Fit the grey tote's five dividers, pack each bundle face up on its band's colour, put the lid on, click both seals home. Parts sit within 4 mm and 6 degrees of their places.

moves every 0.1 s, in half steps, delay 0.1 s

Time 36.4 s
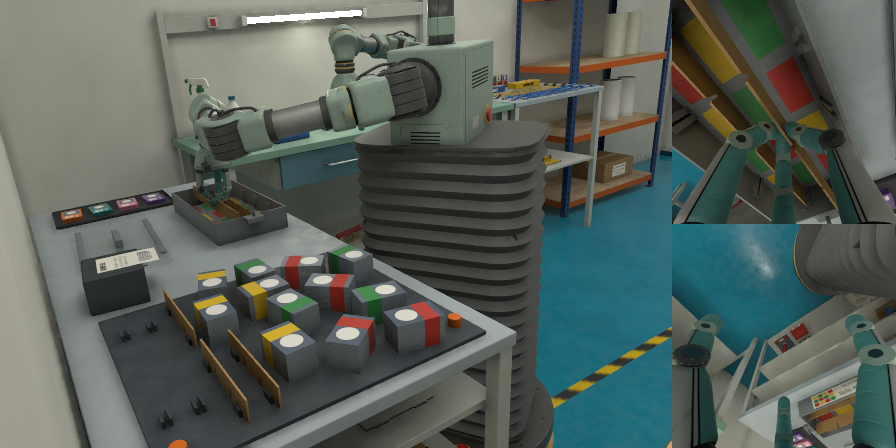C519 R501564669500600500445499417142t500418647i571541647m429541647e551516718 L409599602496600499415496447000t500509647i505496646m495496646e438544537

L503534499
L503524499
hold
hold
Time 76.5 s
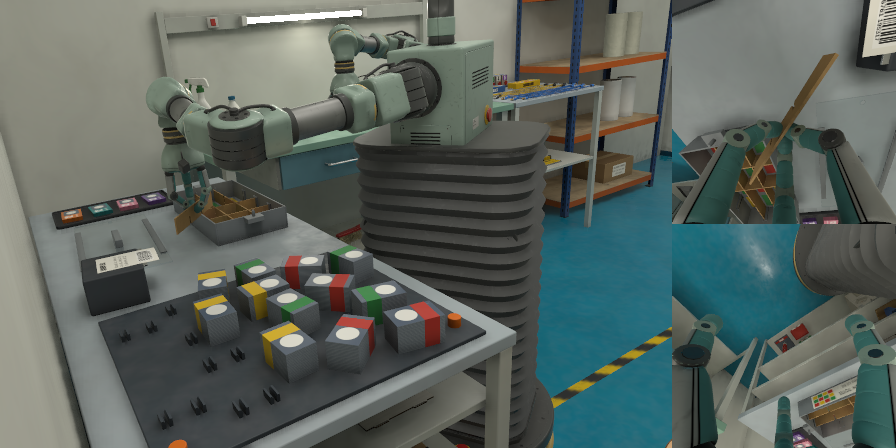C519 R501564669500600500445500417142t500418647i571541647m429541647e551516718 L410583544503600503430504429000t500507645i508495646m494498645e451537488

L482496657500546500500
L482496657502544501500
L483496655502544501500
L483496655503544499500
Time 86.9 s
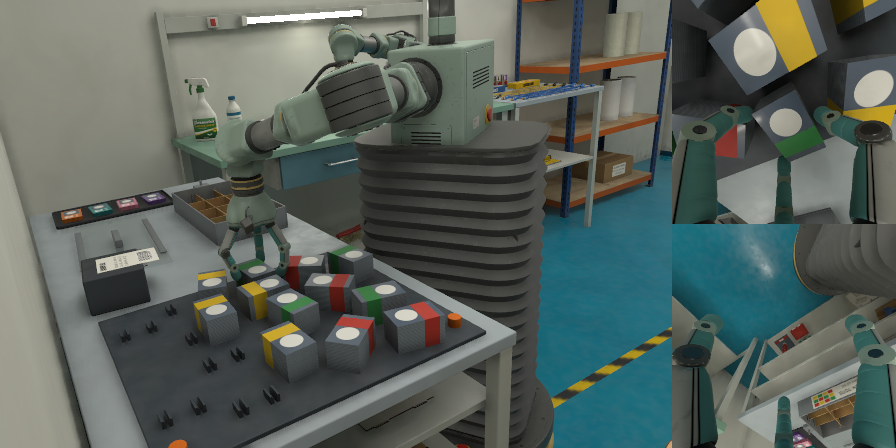C519 R501564669500600500445500417142t500418647i571541647m429541647e551516718 L452600492500600500417500444073t500544647i539477647m461478647e503519449

Lt500497499i498502499m501502499
Lt500494498i496505498m504506498
Lt500490497i493509497m507509497
hold
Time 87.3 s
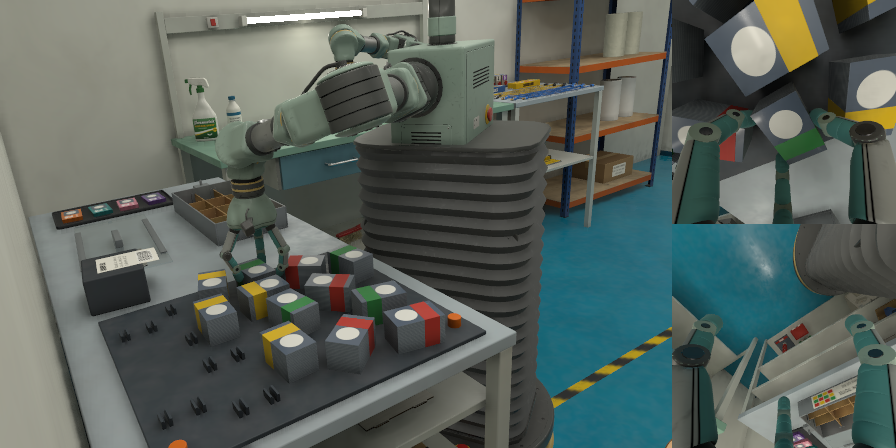C519 R501564669500600500445500417142t500418647i571541647m429541647e551516718 L452601492500600500417500444065t500541647i534478647m466478647e502519449

hold
L503482499m506509498
L502462501i495509498m505509498
L497436512e503500499
L491416529
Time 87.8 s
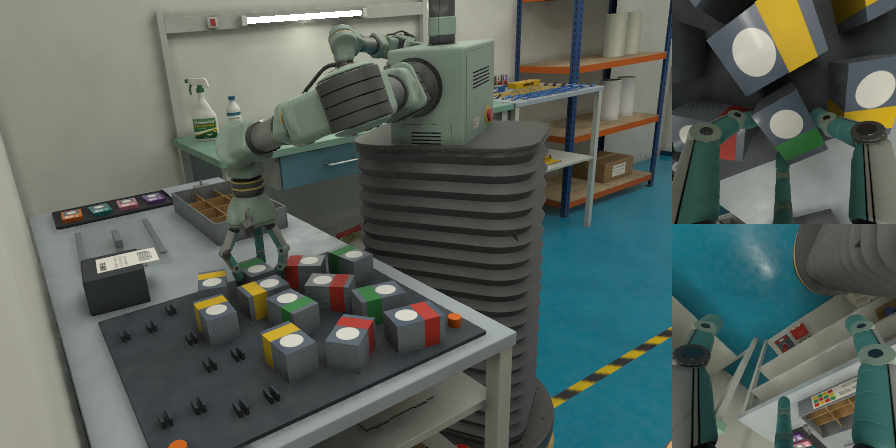C519 R501564669500600500445500417142t500418647i571541647m429541647e551516718 L452600492500600500418500443063t500542647i532479646m468479646e503519449

L479410559500502500500i497508499m504509499
L469416587
L458434609
L452450623500502500500i497508498m503509498
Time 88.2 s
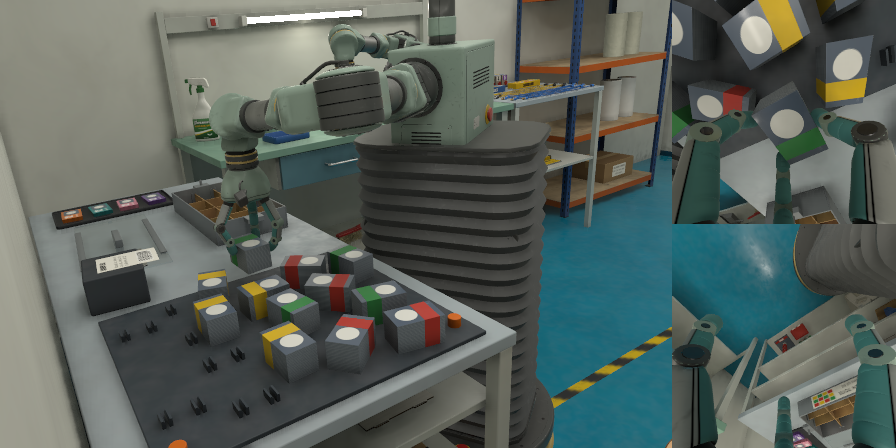C519 R502564669500600500445500417142t500418647i571541647m429541647e551516718 L449588499500600500417500444063t500542647i532480646m468480646e499520450

L449466629
L449478633
L449486633500502500500i498508499m502508499
L448492635
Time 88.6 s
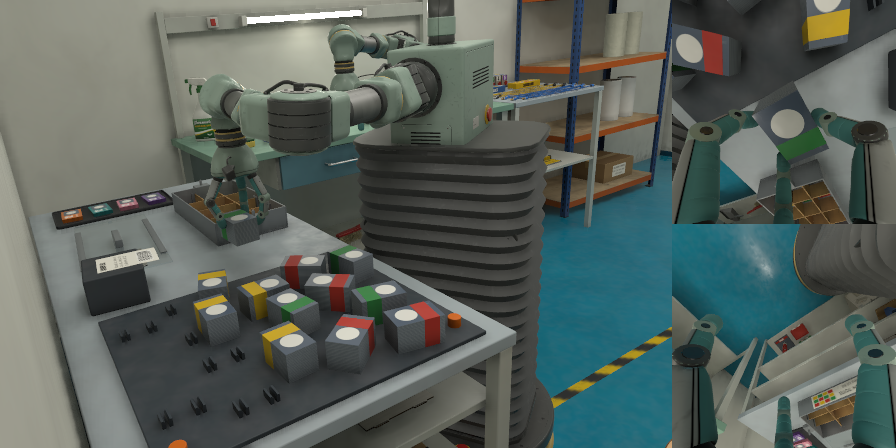C519 R501564669500600500445500417142t500418647i571541647m429541647e551516718 L441582518500600500417500445063t500543647i532480646m468481646e479528459

L448494635e379544609
L448496635499502502500e387530615
L448496635
L448496635499504502500
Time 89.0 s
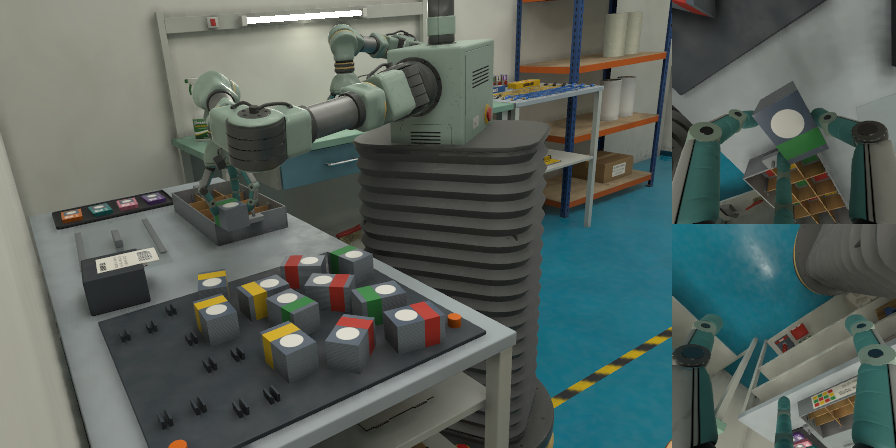C519 R501564669500600500445500417142t500418647i571541647m429541647e551516718 L433581538501600500416501445063t500543647i532480646m467481646e460535475

L448494635
L450494631
L454502622
L459508607
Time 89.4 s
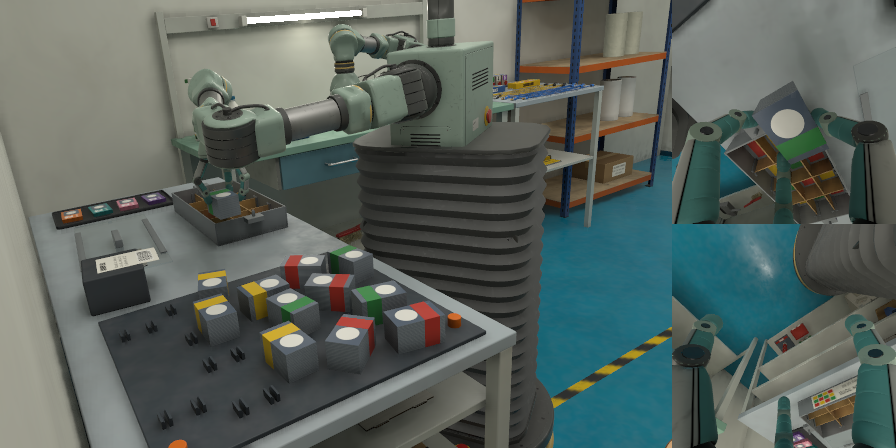C519 R501564669500600500445500417142t500418647i571541647m429541647e551517718 L425581559501600499415500447063t500543647i532480646m467481646e447537494

L470518579
L481526551501502503500
L493522525
hold
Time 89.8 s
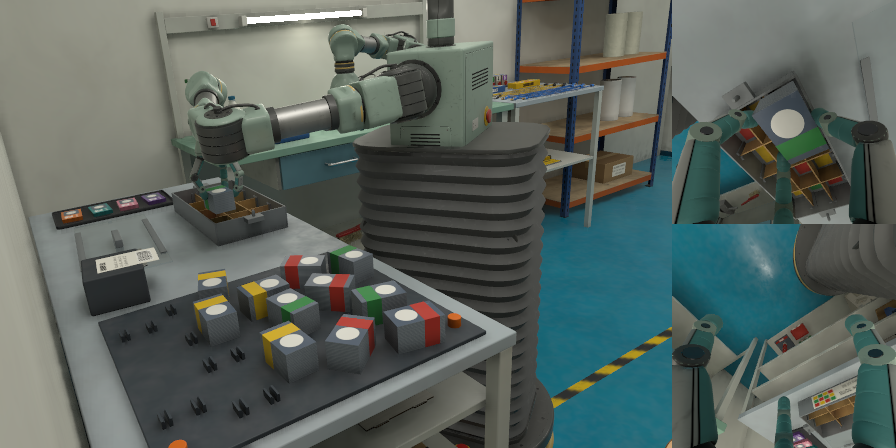C519 R501564669500600500445500417142t500418647i571541647m429541647e551516718 L420584573500600499415500447063t500543647i532480646m467481646e441539508

hold
hold
hold
L504502500
L506508501501500503500
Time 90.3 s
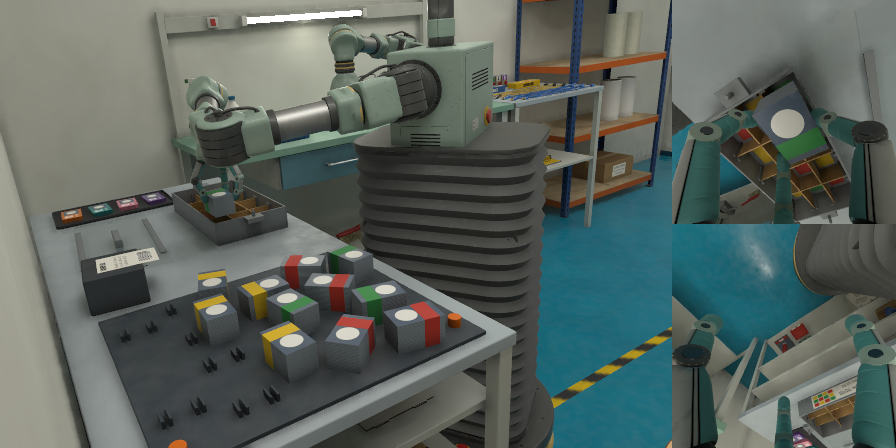C519 R501564669500600500445500417142t500418647i571541647m429541647e551517718 L420586575500600500415500447063t500543647i532480646m468481646e441540509

L506518501
L504526500
L504532500
L503532499
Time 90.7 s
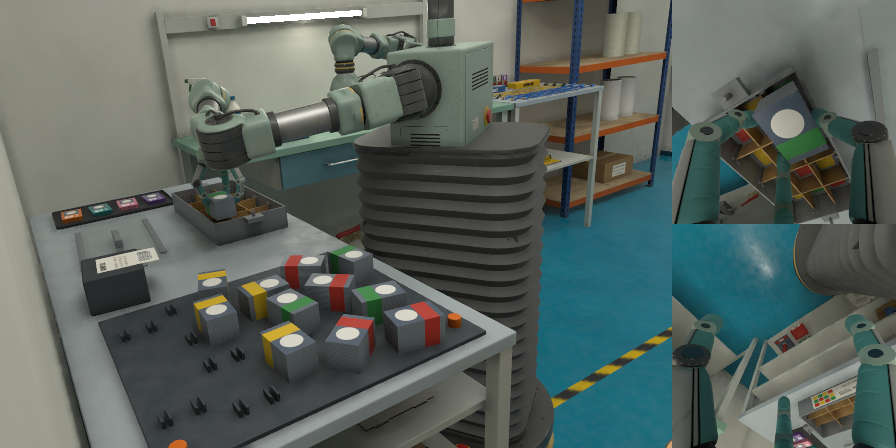C519 R501564669500600500445500417142t500418647i571541647m429541647e551517718 L420588575499600500415499447063t500543647i532480646m468481646e442542509

L503530499
L503528499t500491498i498505499m502505499
L504520502t500497500i500502500m501502500
L504514502t500501500i501500500m499500500
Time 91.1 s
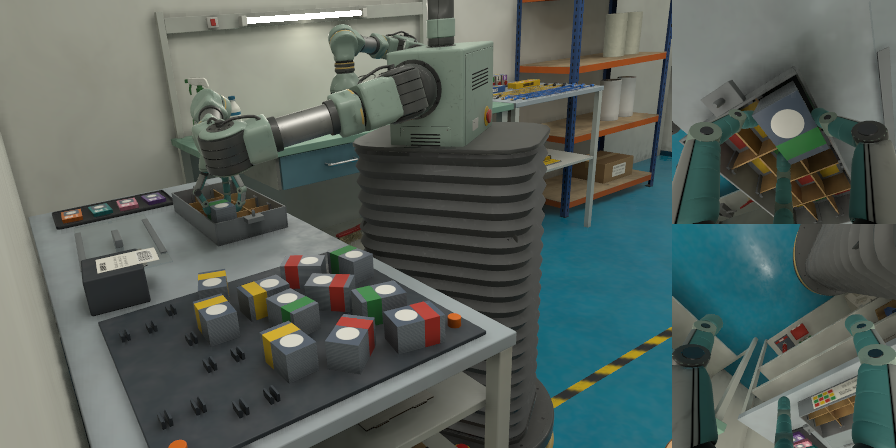C519 R501564669500600500445500417142t500418647i571541647m429541647e551517718 L420594575499600500415499447063t500543647i532480646m468481646e442545508

Lt500502500i502499500m498499500
Lt500503500i503498500m496499500
Lt500503500i506497500m494497500
L503498499t500501500
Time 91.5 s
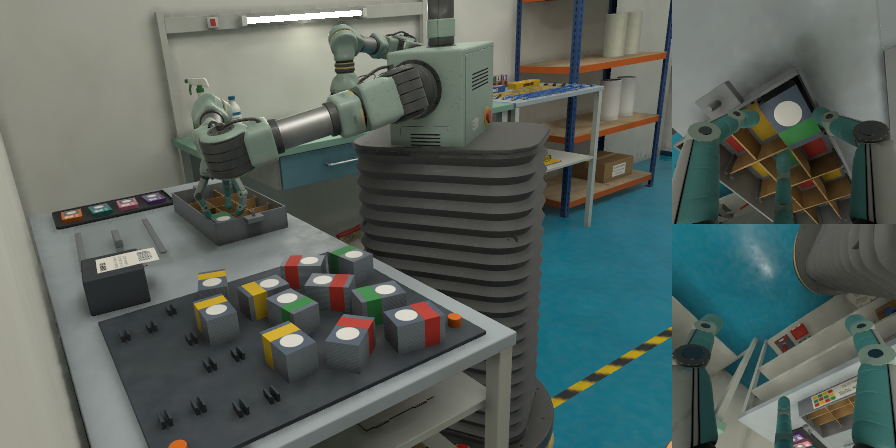C519 R501564669500600500445500417142t500418647i571541647m429541647e551517718 L420596575499600500415499447068t500545647i534479646m466480646e442546509

Lm496498500
hold
Li502500500
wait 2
L503498497
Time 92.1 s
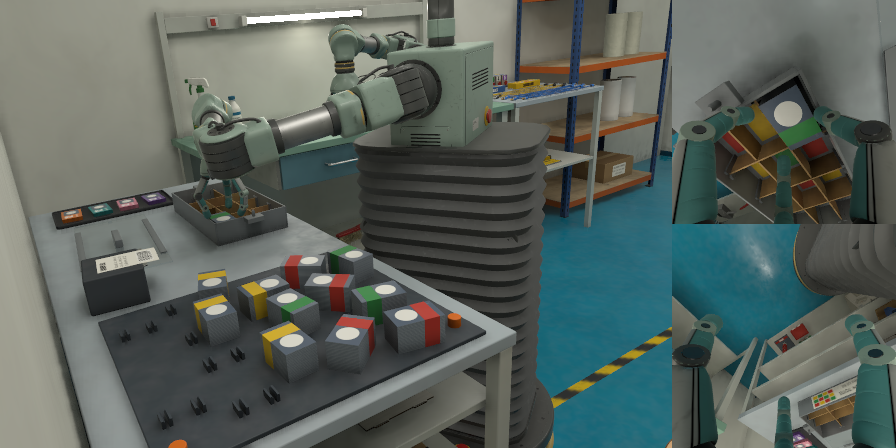C519 R501564669500600500445500417142t500418647i571541647m429541647e551517718 L420596575499600500415499447076t500547647i540477646m460477646e442546509

hold
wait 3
L503482493
L508466484
L518456457
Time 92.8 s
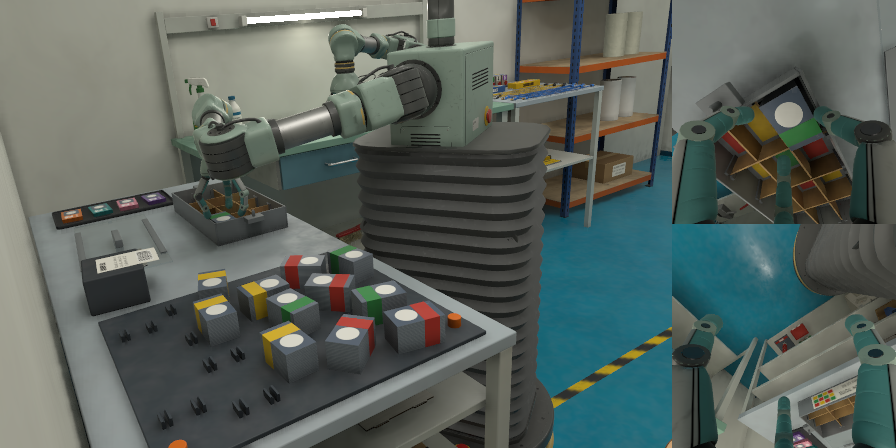C519 R501564669500600500445500417142t500418647i571541647m429541647e551517718 L420596575499600500415499447076t500547647i540477646m460477646e443546508

L528456429m499500500
L540470400
L547480379500498500500
L552492368
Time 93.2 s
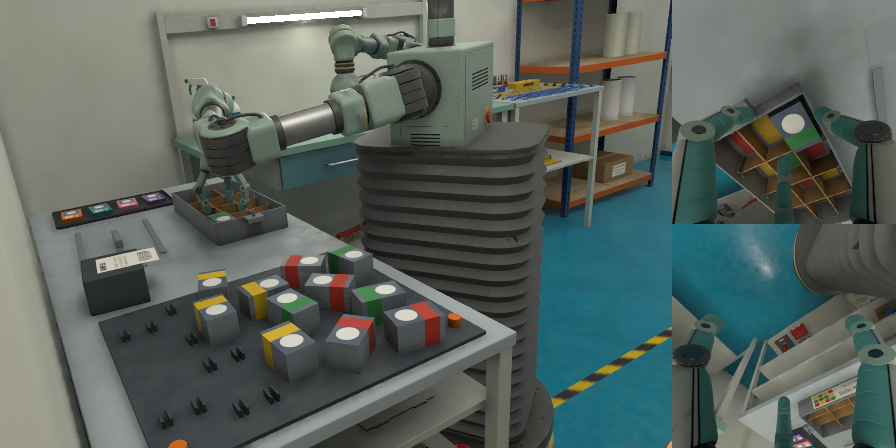C519 R501564669500600500445499417142t500418647i571541647m429541647e551517718 L423590566498600500415499447077t500547647i540477646m460477646e445542500

L555496362t500501499m499499500
L556496361
L556498361
L558496361498498499500
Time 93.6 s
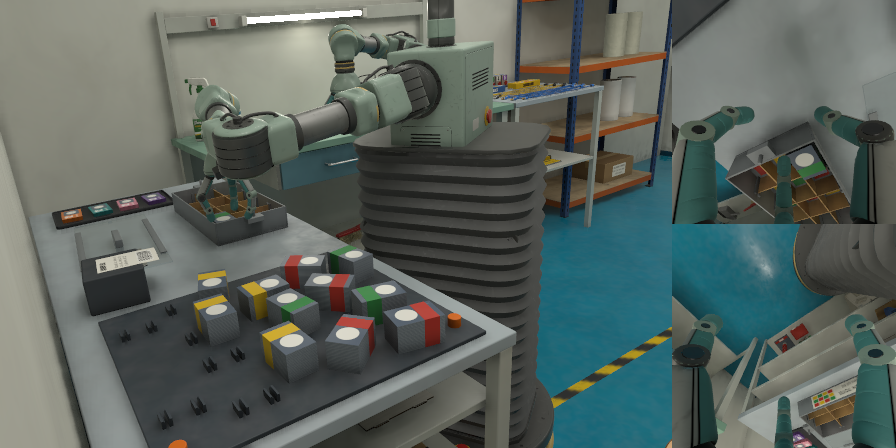C519 R501564669500600500445500417142t500418647i571541647m429541647e551517718 L431589546498600500415499447078t500547646i540477646m459477646e456540480

L557496363i501499500
L557496363
L555496362501498498500e627424416
L555498362e630416428
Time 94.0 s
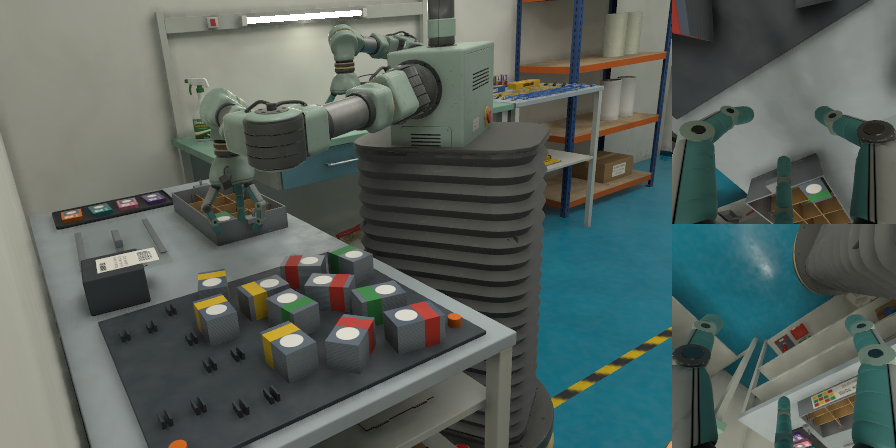C519 R501564669500600500445500417142t500418647i571541647m429541647e551517718 L438589524499600500416499446078t500548646i540477646m459476646e473533463

L555496362t500501500i501499500m499499500e631412442
L557498363500498500500e629420454
L555496362e630430463
L556496361e622442475
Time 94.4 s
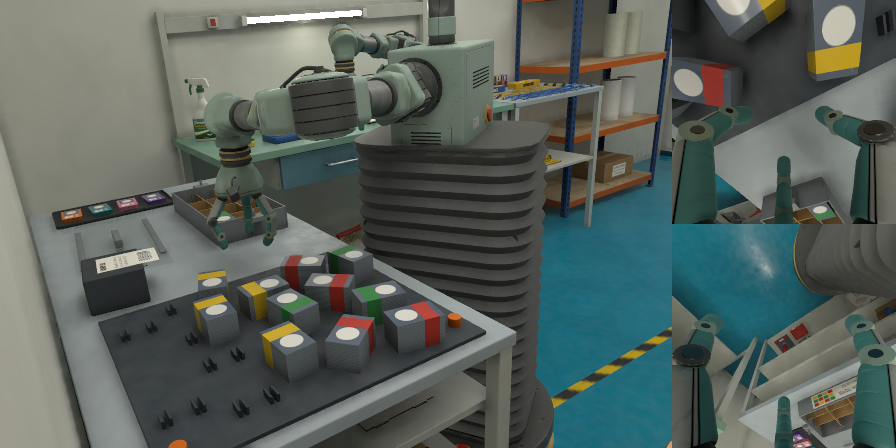C519 R501564669500600500445500417142t500418647i571541647m429541647e551516718 L446589503499600500416500446080t500548646i541476646m459476646e494519452

L556496361500498500500i501500500m499500500
L556496361
L557496363498496499500
L557496363
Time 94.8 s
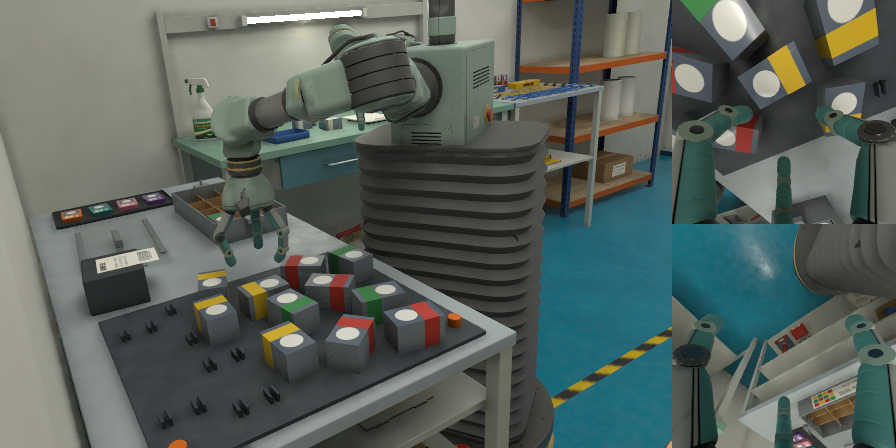C519 R501564669500600500445500417142t500418647i571541647m429541647e551516718 L454589481499600501417500445081t500548646i542476646m458476646e513511448

L557496363
L555496362e573482503
L555496362e565490503
L555498362500498500500e554496503
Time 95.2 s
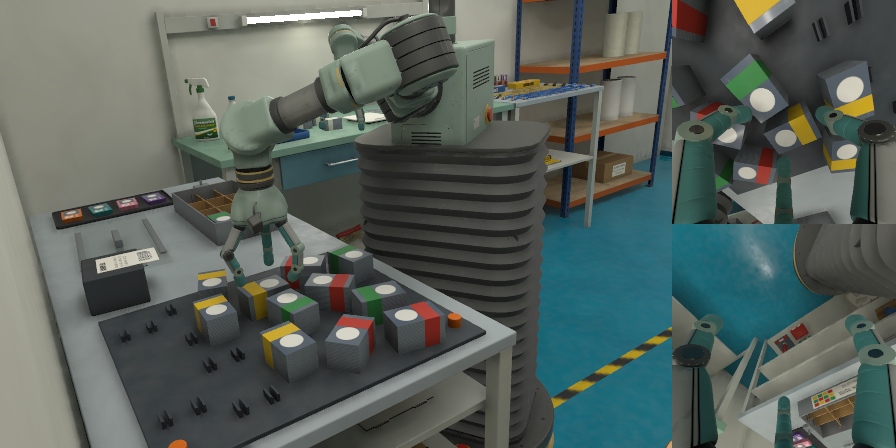C519 R501564669500600500445500417142t500418647i571541647m429541647e551516718 L461589460500600500417500444081t500548646i542476646m458476646e527505448

L557498363e540498503
L553502372e532504502
L546506387
L535518415
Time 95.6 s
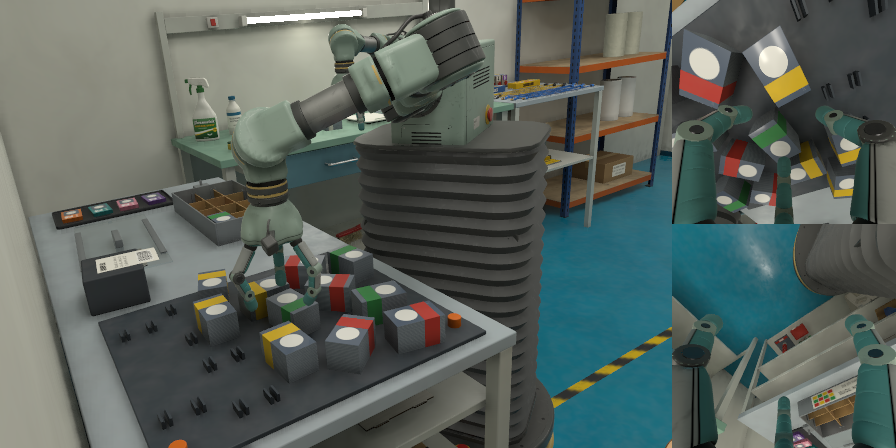C519 R501564669500600500445500417142t500418647i571541647m429541647e551516718 L469589439500600501418500443081t500548646i542476646m458476646e534505448

L523526445
L513522471
hold
hold
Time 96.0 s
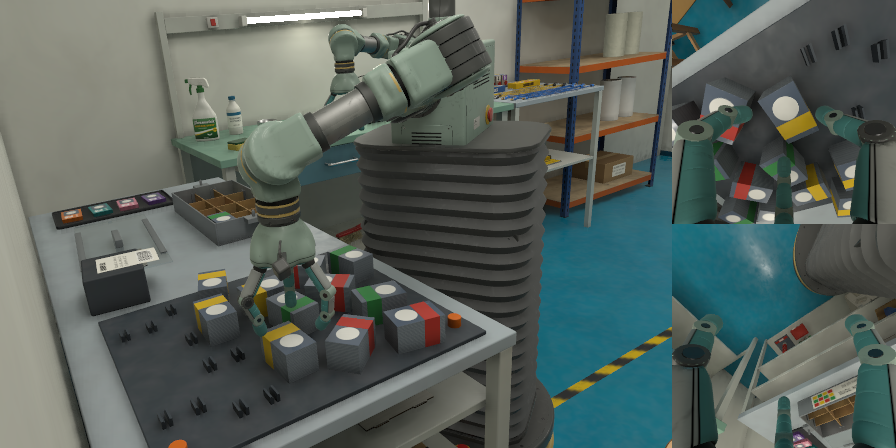C519 R501564669500600500445500417142t500418647i571541647m429541647e551516718 L473593428500600501418500443081t500548646i542476646m458476646e536507447

hold
L504498502
hold
L502500501t500496500i496502500m504502500
L501504503t500495500
L501512503i496502500m504502500
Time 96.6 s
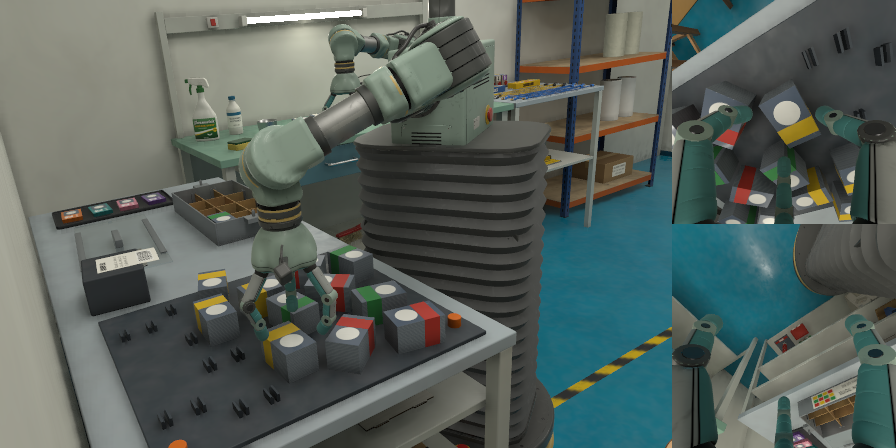C519 R501564669500600500445500417142t500418647i571541647m429541647e551516718 L473594427500600500418500443080t500548646i541476646m458476646e536508447

L501516503t500497500i496503500m505503500
L501516503t500499500i499501500m502501500
L502510501t500497500i496502500m504502500
L500506500t500500501i500500501m499500500
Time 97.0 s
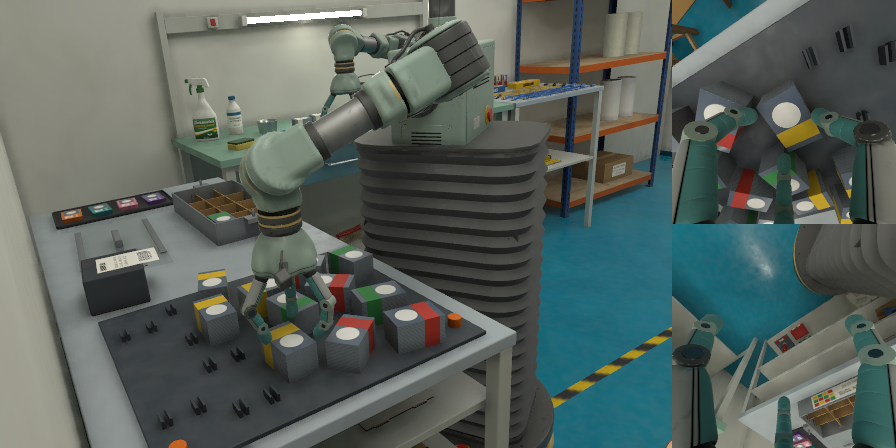C519 R501564669500600500445500417142t500418647i571541647m429541647e551516718 L473596427500600500418500443070t500543646i537479646m463479646e535509447

L489502490
L477500483t500501500
L475500482
Lt500504499i504498499m496498500
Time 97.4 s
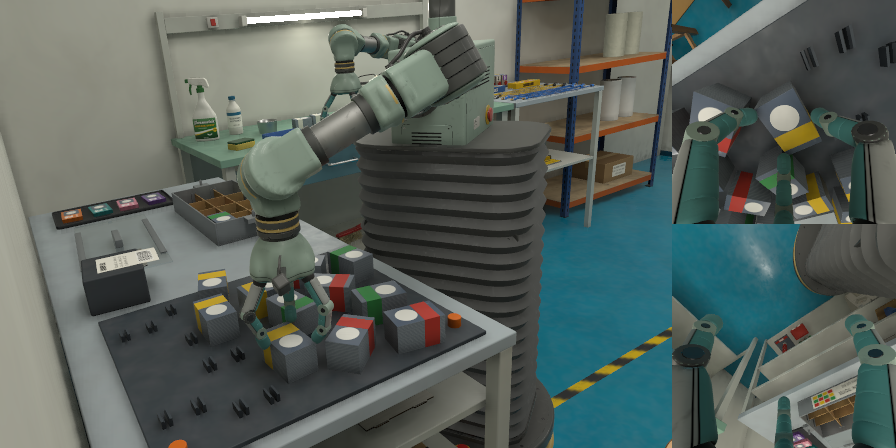C519 R501564669500600500445500417142t500418647i571541647m429541647e551516718 L472597426500600500418500443069t500543647i536478647m463478646e533510447

L495498496t500506500i507497499m493497500
L504498500i508497499m493497500
L507504503i507498500m494498500
L507512503i502499500m498499500
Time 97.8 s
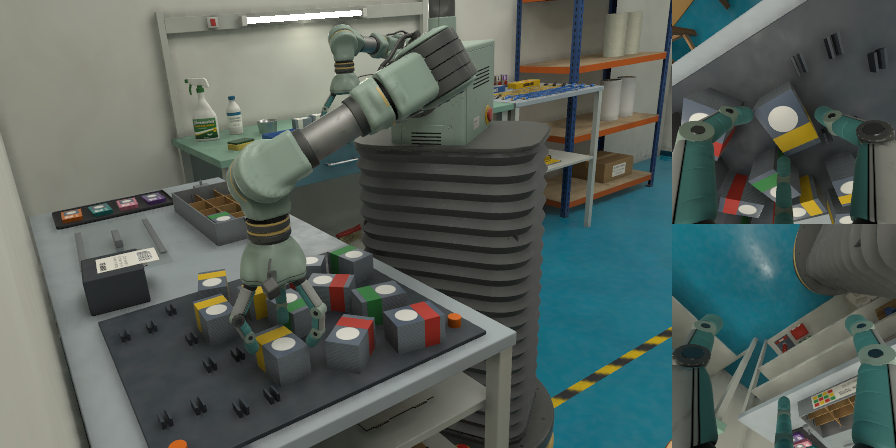C519 R501564669500600500445500417142t500418647i571541647m429541647e551516718 L470597425500600500418500443081t500548646i542476646m458476646e531510446

L504518502i499500500m501500500
L502520501t500496500i496502500m504502500
L502516501t500488500i489506500m511506500
L502510501t500488500
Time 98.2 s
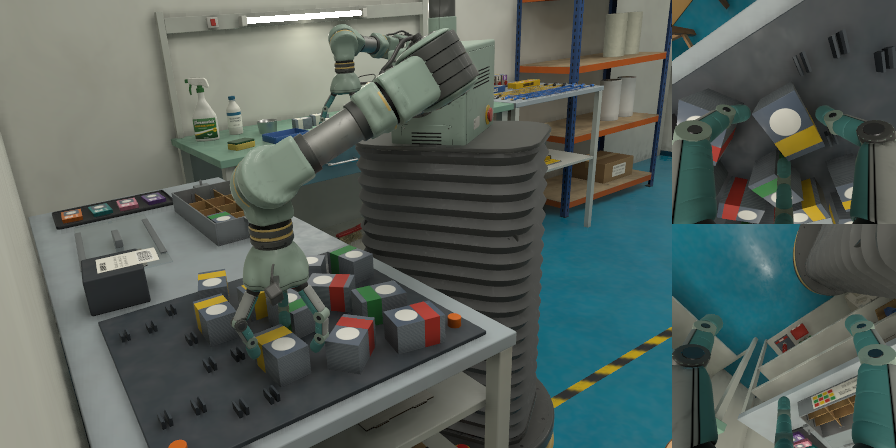C519 R501564669500600500445500417142t500418647i571541647m429541647e551516718 L470600425500600500418500443082t500548647i543475646m457475646e531511446

Lt500488500i501500500m499500500
Lt500498499i499502500m501502500
Lt500495498i494506499m506506499
Lt500493498i489510498m511510498
